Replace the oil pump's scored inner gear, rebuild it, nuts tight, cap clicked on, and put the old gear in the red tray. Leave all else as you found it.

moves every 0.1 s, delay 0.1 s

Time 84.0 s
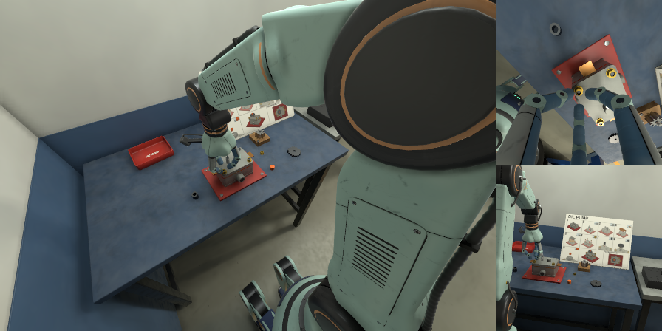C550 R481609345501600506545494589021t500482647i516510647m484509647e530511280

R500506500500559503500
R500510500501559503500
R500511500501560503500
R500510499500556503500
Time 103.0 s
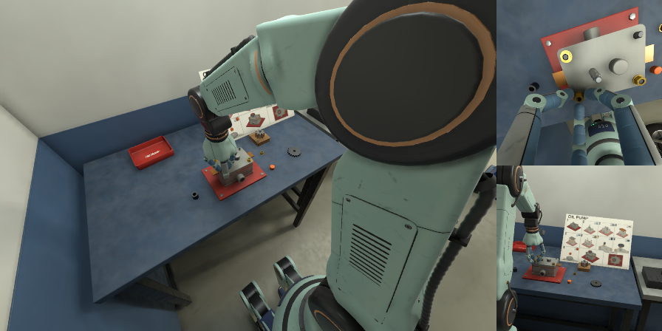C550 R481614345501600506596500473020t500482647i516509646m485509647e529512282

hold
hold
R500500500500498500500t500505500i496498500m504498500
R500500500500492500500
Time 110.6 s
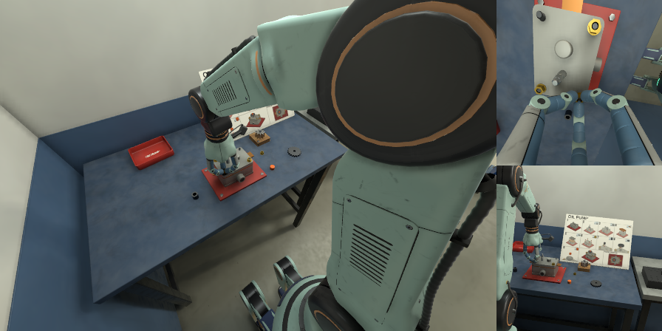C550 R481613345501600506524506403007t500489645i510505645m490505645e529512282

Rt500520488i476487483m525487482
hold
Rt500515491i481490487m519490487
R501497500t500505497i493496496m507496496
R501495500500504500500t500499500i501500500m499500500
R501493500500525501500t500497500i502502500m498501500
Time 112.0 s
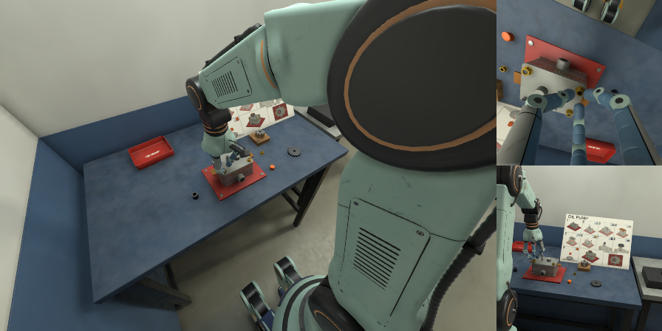C550 R481608345501600506409503459017t500483647i514508646m486508646e531511280

R500500500500560503500
R500500500500560504500
R500500500500559504500
R501500500500560503500
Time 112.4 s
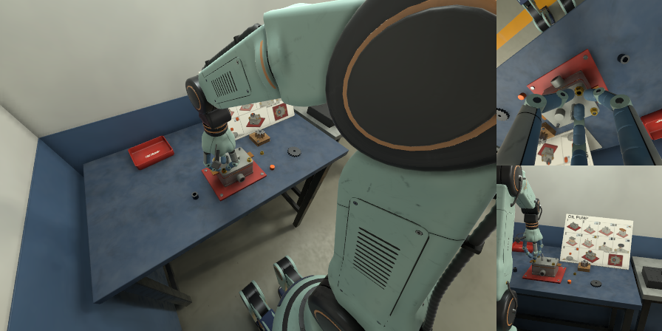C550 R481608345501600506416497555019t500483646i514509646m485509646e530511280

R500500500500559503500
R500500500501558503500
R500500500501559503500
R500500500500559504500
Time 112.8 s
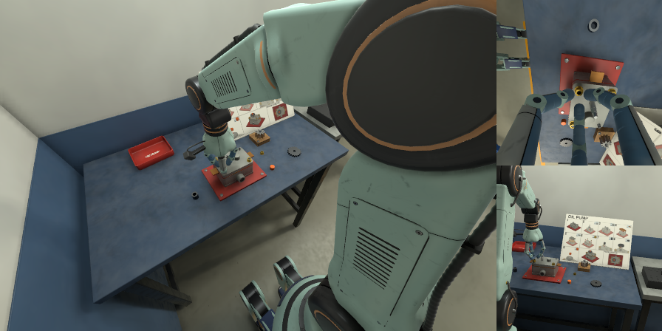C550 R481608345501600506490494599019t500483646i514509646m485509646e530511280

R500500500500559504500
R500500500500559503500
R500501500500559503500
R500506500501560503500
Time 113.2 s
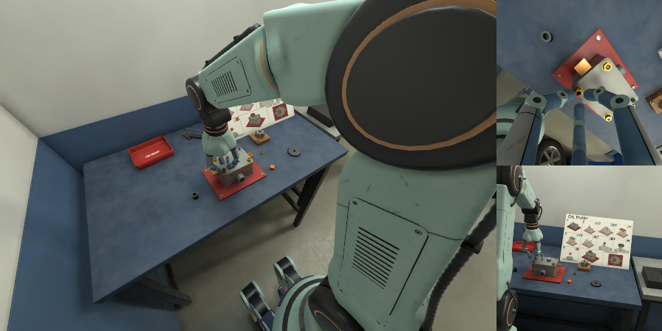C550 R481608345501600506572495570019t500483646i514509646m485509646e530511280

R500510500501559503500
R500511500501559504500
R500510500500555504500
R500506500500535502500
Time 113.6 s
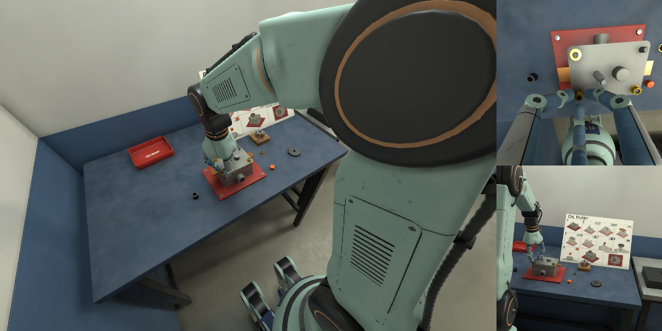C550 R481612345501600506600499499019t500483646i514509646m485509646e530511281

R500502500
hold
R500500500500500500500
R500500500
Rt500505500i497498500m504498500
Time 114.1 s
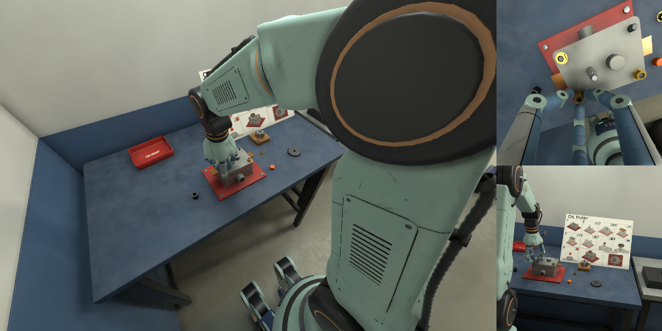C550 R481613345501600506595501468019t500483646i514509646m485509646e529512282

R500500500500498500500
R500500500500492500500t500505500i496498500m504498500
R500500500500473498500t500499500i496498500m504497500
R500500499500453497500t500499500i498499500m502499500
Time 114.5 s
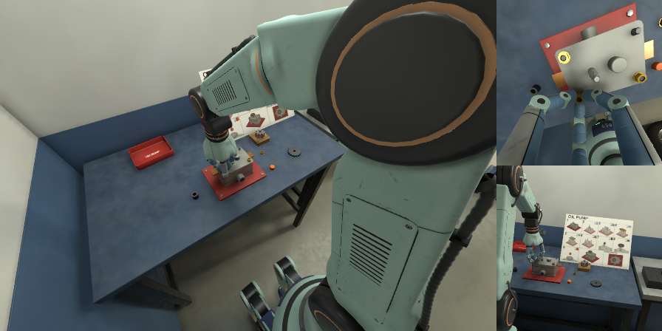C550 R481613345501600506598501479011t500487647i512507647m488507647e529512282

R500500500500443497500t500505498i497497498m504498498
R500500500500441497500t500509496i493494495m507497495
R500500500500441497500t500511495i490492493m511495493
R500500500499441496500t500509496
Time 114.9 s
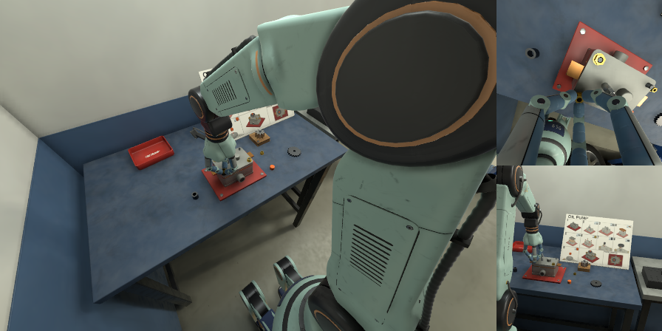C550 R481613345501600506587496549010t500487647i511507646m489506646e529512282

R500499500500441496500i491492494m510495495
R500499500500441497500m509495495
R500499500500441497500
R500498500499441496500
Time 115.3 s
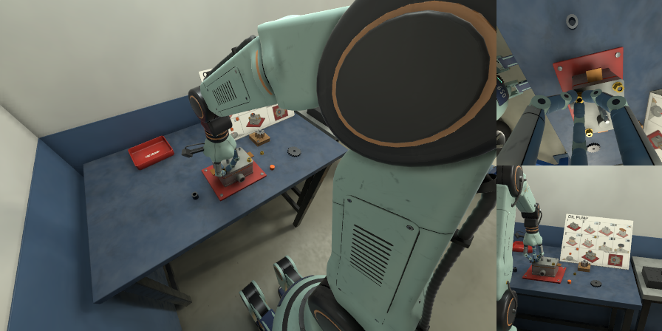C550 R481613345501600506505494600009t500488646i511507646m489506646e529512281

R500498500499441496500
R500498500500442497500
R500499500500442497500
R500500500500442497500
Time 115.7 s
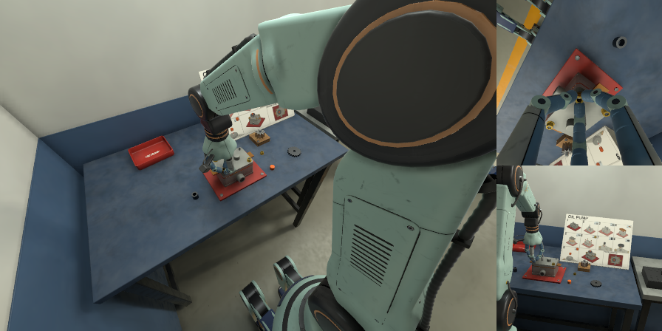C550 R481612345501600506426496567008t500488646i511506646m490506646e529512281

R500500500500441496500
R500500500500441496500
R500500500500440497500
R500500500500441497500
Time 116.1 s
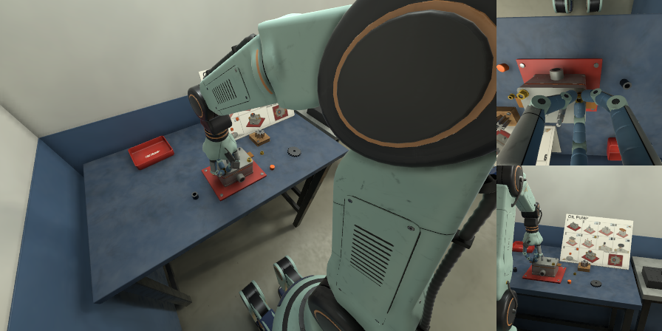C550 R481612345501600506400501495008t500488646i511506646m490506646e529512281

R500500500500441496500
R500500500500441496500
R500500500500441496500
R500500500500442497500
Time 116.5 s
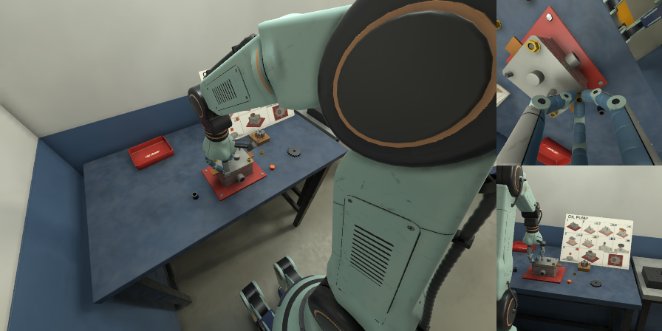C550 R481613345501600506450506414008t500488646i511506646m490506646e529512281

R500500500499441497500
R500500500500445497500
R500500500500465498500
hold
